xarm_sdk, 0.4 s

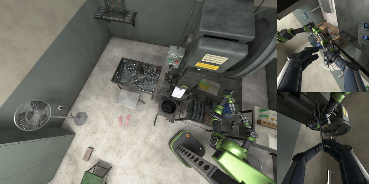R 665 90 916, 18 88 44, -66 -22 72, 0, tips 0 -6 144, 12 7 146, -12 6 146. L 636 196 920, -51 -83 -23, 61 -16 -77, 21, tips 0 19 146, 12 -18 147, -12 -18 147. Base. Camera -281 757 2167, 15 31 -94, 76 -64 -9
right.set_servo_cartesian([664.9, 90.3, 915.8, 58.8, 32.6, 150.3])
right.set_gripper_position(0)
right.move_thumb(0.0, -5.9, 144.0)
right.move_index(11.5, 6.8, 145.7)
right.move_middle(-11.5, 6.4, 146.5)
left.set_servo_cartesian([635.6, 195.5, 919.8, -106.6, 36.1, 138.4])
left.set_gripper_position(138)
left.move_thumb(0.0, 19.4, 145.7)
left.move_index(11.5, -18.1, 146.9)
left.move_middle(-11.5, -18.4, 147.0)
base.move(0.0, 0.0, 0.0)

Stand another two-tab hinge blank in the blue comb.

right.set_servo_cartesian([654.8, 104.7, 933.2, 49.5, 41.0, 147.8])
right.set_gripper_position(1)
right.move_thumb(0.0, 18.2, 129.0)
right.move_index(11.5, -12.6, 135.4)
right.move_middle(-11.5, -18.4, 132.5)
left.set_servo_cartesian([634.9, 200.3, 927.0, -101.0, 37.6, 141.0])
left.set_gripper_position(139)
left.move_thumb(0.0, 18.7, 145.6)
left.move_index(11.5, -18.2, 146.9)
base.move(0.1, 0.0, 0.0)
